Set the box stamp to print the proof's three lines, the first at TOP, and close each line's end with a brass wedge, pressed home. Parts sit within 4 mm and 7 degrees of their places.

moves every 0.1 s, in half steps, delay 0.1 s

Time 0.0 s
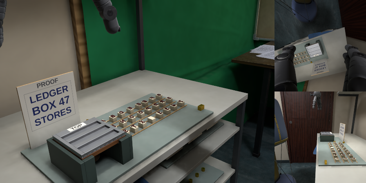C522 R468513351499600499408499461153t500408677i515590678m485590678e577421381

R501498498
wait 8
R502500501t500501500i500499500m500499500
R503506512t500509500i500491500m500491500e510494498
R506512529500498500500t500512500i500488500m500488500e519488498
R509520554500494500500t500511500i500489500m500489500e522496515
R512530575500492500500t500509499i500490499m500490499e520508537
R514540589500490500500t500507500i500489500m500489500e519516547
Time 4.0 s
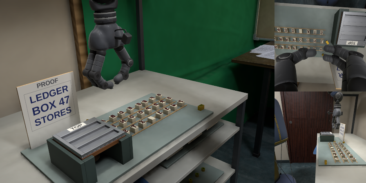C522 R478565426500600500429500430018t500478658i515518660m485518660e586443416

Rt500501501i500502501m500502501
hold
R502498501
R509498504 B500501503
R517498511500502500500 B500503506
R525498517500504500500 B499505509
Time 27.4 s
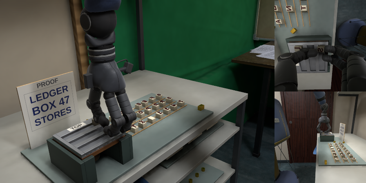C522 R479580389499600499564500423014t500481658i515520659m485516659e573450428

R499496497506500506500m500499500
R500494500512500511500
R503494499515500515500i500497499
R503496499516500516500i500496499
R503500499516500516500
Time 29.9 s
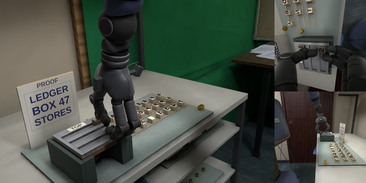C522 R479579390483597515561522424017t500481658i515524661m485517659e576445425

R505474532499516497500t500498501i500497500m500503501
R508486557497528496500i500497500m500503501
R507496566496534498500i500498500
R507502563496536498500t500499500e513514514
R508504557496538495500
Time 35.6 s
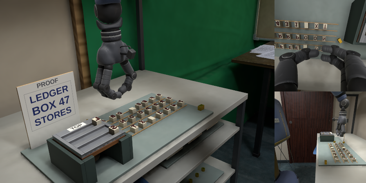C522 R479576435504600498429501429004t500486657i515512659m485512659e581459436

R497492489t500504501i500497501m500496501e489494494
Rt500504500i500497500m500497500
R500496500500500500500t500499500i500501500m500501500
R500486500500498500500t500494500i500505500m500506500
R505482507500492500500t500489500i500511500m500511500
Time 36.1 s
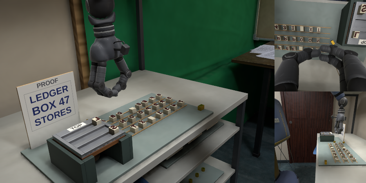C522 R478575433505600496429501429000t500490659i515508660m485508660e580458435

R515494519499480502500t500489500i500512500m500512500
R520508529498470504500t500492500m500509500
R521514532498464504500
R517512527498462504500e517502507
R514512521498464504500e513502505
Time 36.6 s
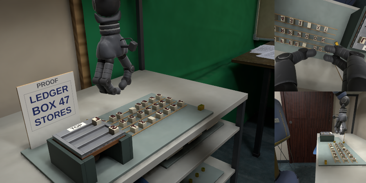C522 R482575440504600496448499415022t500477658i515521660m485521660e585457437

R515512519496464503500e513502505
R515512519496464503500
R512510520496464503500
R511510517496462503500
R511512517496462503500
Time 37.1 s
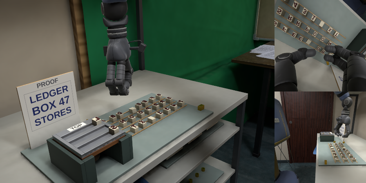C522 R486579446503600494480494402023t500477659i515521660m485522660e588457437

R511512517496464503500e507520513
R511512517496464503500e506530519
R511512517497464501500e501524514
R511514517497464501500e493512505
R510514515496464500500e490508501
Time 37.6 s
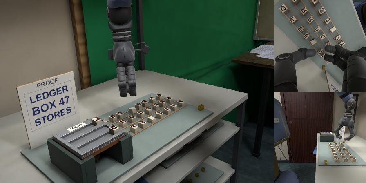C522 R489583451503600491514491401023t500477659i515521660m485522660e589461440

R510514515496464500500e492520510
R511516517496462500500e494530515
R511518517496462500500e490524510
R512522516496464498500
R508524514498464499500
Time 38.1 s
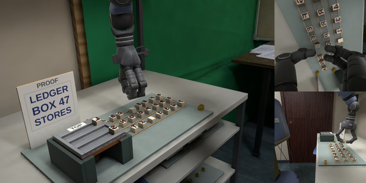C522 R492588456507599489547487413023t500477659i515521660m485522660e588465441

R508534511498464499500
R507538508496468498500e478532511
R503536504498482499500e488544518
R500528500e495538518
Re495520509
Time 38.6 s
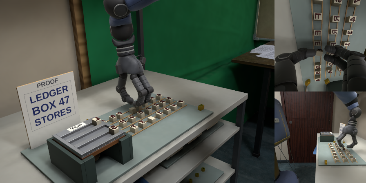C522 R494598459511599489567484427023t500477659i515521660m485522660e585471444

R500500496
hold
hold
hold
hold
R501496498
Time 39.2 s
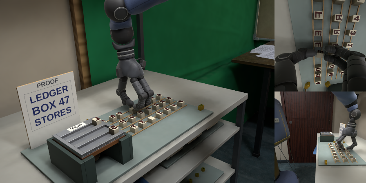C522 R494599459511599489567485427023t500477659i515521660m485522660e585471444

hold
R501496498
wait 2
R499498497500498500500t500503500i500499500m500498500
Rt500506500i500495500m500495500
R501498498501498498500
R501498498t500504500i500495500m500495500
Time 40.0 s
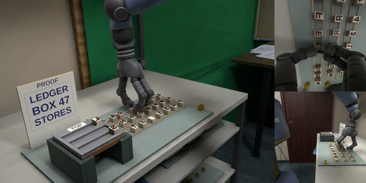C522 R494599459511599489567485428019t500479659i515520660m485520660e585471444

Rt500499500i500501500m500499500
Rt500500499i500500499m500498499
Rt500501498i500499499m500498498
hold
Rt500503499m500497499
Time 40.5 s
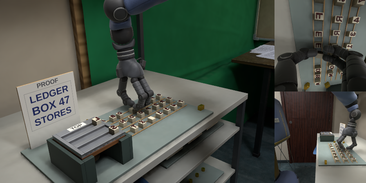C522 R494599459511599489568484428015t500481658i515517659m485518660e584471444

hold
Ri500499500
hold
R499490497i500499500m500496498
R499476497
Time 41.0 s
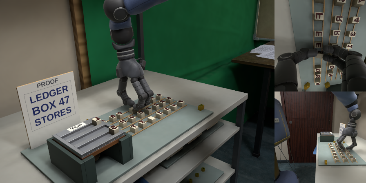C522 R494599459511599489568484428013t500481658i515515659m485518660e584471444

R503462495
R509458491500498500500
R527456480500494500500
R551452469500490500500
R573452458500486500500
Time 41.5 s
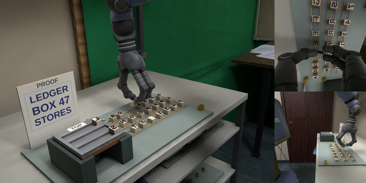C522 R498590457511599490570485430013t500481659i515515659m485518660e592464442

R583454452500484500500e577464492
R590462449498482499500e580466491
R591470445499480497500
R591488447499480497500
R584512450498482499500
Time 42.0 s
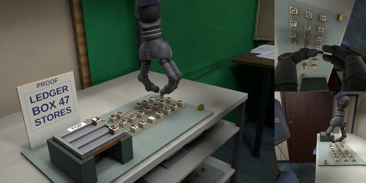C522 R521580444512599493580486442013t500481659i515515659m485518660e615456440

R564536462496486498500
R537554479499490497500e513526514
R513556489499494497500e492524514
R501542494
R500522496
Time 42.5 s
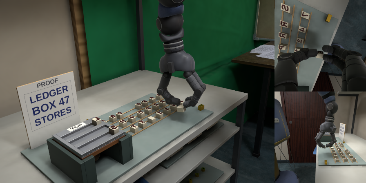C522 R532592438514599493585485450013t500481659i515515659m485518660e620461443

hold
hold
hold
hold
hold
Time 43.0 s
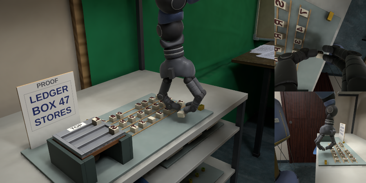C522 R533594438514599493585485450013t500481659i515515659m485518660e620462444

R501512498
R501524498
R501524498
R498512499503500499500
R497500494514500492500
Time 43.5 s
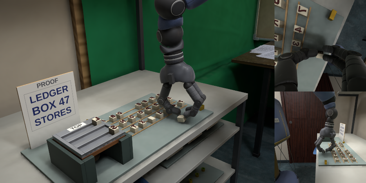C522 R533599438514599494585484450013t500481659i515515659m485518660e618465445

R494492490523500483500
R492490489529500480500e399464472
R492490489530500478500
R494490490530500478500
R494492490530500478500e376462451
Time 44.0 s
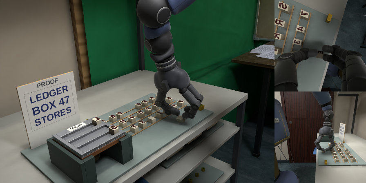C522 R532597437531594517582482446013t500481659i515515659m485518660e594456438

R494494490529500480500e367456434
R492492489529500480500e371472436
R493494487529500477500e375496445
R494498490529500477500
R494498490530500478500
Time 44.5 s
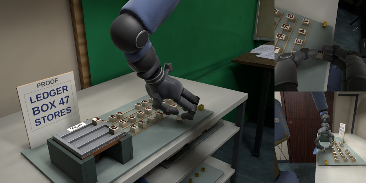C522 R531596435548578539578481441013t500481659i515515659m485518660e561450422

R492498489530500478500e378524440
R493500487528500479500e380520428
R493500487524500481500e388516421
R494498490516500488500e424506436
R495498493e460498460
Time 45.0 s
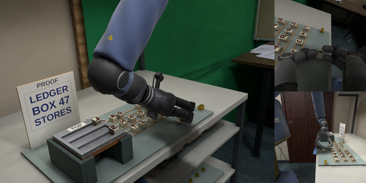C522 R529596433560559554575482437013t500481659i515515659m485518660e533454404

R498498495e480492473
R499500493e484492475
R496500491e486498483
R493500492
R495500493e492502493
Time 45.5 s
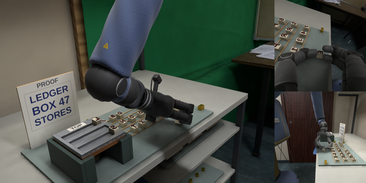C522 R528597432560559555575482437013t500481659i515515659m485518660e529452398

Re491500488
R498498495
hold
R499498497
hold
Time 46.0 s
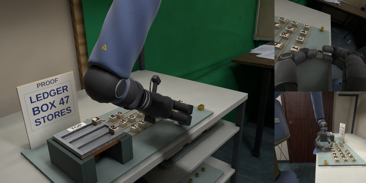C522 R528597431560559554575482437013t500481658i515515659m485518660e528452396

hold
Rt500501500m500498500
Rt500499500i500501500m500501500
Rt500498500i500502500m500502500
Rt500496500i500504500m500504500
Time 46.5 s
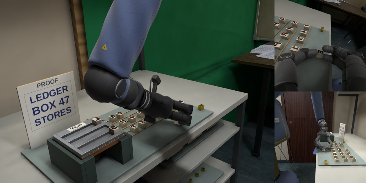C522 R528597431560559554575482437014t500481659i515515659m485519660e528452396

Rt500496500i500505500
Ri500505501m500502500
hold
hold
R499488497498500504500
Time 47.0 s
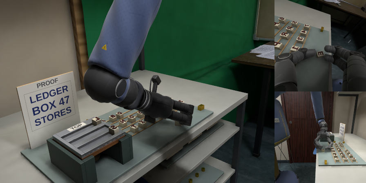C522 R528597431560559554575482437022t500477659i515521660m485522661e528452396

R501480498494500506500
R503478499488502514500i500501500
R504484500481502522500
R504488502478504529500
R504492500477504530500
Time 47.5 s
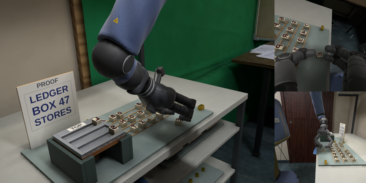C522 R528594432551573545577486438023t500477659i515522660m485522661e547442406

R503492499477504529500e622474560
R501492498476502528500e622482555
R501490498476502528500e628490558
R503492499475504530500e634500559
R502492501477504530500e636510556
